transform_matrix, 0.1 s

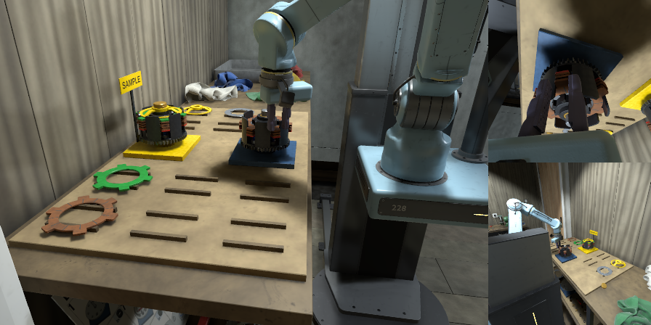R 195 -342 111, -6 -3 -100, 51 -86 0, 23. Base. Camera 919 -283 343, -90 -15 -41, -17 99 0
matrix: 0.861 0.506 -0.057 0.195 0.505 -0.862 -0.031 -0.342 -0.065 -0.002 -0.998 0.111; gripper: 0.023
base: 0.000 0.000 0.000

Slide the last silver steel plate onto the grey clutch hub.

matrix: 0.861 0.506 -0.050 0.195 0.505 -0.862 -0.028 -0.342 -0.057 -0.001 -0.998 0.132
